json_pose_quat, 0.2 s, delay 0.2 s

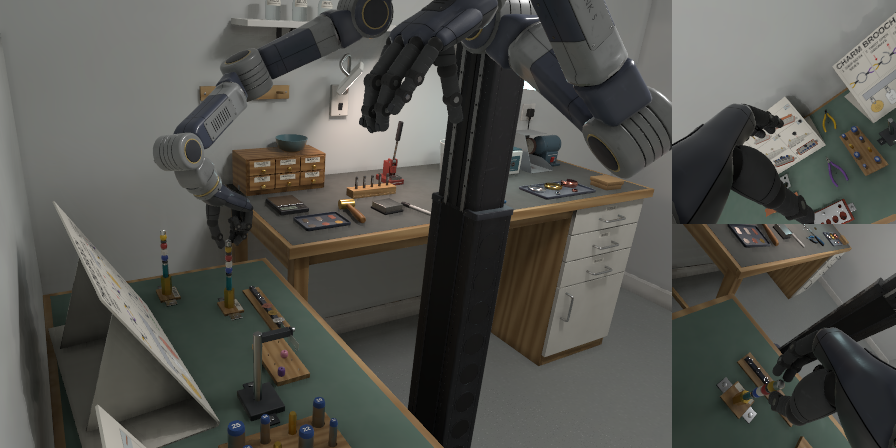R 442 -101 164, -1 0 -100, -94 -35 0, 18, tips 15 30 124, 24 63 125, 6 64 125, -10 40 66, -21 39 60. L 383 421 514, 0 0 -100, -100 0 0, 96, tips 15 12 123, 21 -106 124, 4 -106 125, -13 -107 122, -28 -104 102. Base. Camera 753 922 617, -45 -82 -36, -88 47 5
{"right": {"position": [0.442, -0.101, 0.164], "rotation": [0.001, 0.820, -0.572, -0.002], "gripper": 0.018, "thumb": [0.015, 0.030, 0.124], "index": [0.024, 0.063, 0.125], "middle": [0.006, 0.064, 0.125], "ring": [-0.010, 0.040, 0.066], "little": [-0.021, 0.039, 0.060]}, "left": {"position": [0.383, 0.421, 0.514], "rotation": [0.002, 0.707, -0.707, 0.000], "gripper": 0.096, "thumb": [0.015, 0.012, 0.123], "index": [0.021, -0.106, 0.124], "middle": [0.004, -0.106, 0.125], "ring": [-0.013, -0.107, 0.122], "little": [-0.028, -0.104, 0.102]}, "base": [0.000, 0.000, 0.000]}

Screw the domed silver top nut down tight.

{"right": {"position": [0.442, -0.101, 0.165], "gripper": 0.010, "thumb": [0.015, 0.034, 0.124], "index": [0.024, 0.057, 0.125], "middle": [0.006, 0.060, 0.125], "ring": [-0.010, 0.040, 0.067]}, "left": {"rotation": [0.001, 0.707, -0.707, 0.000]}}
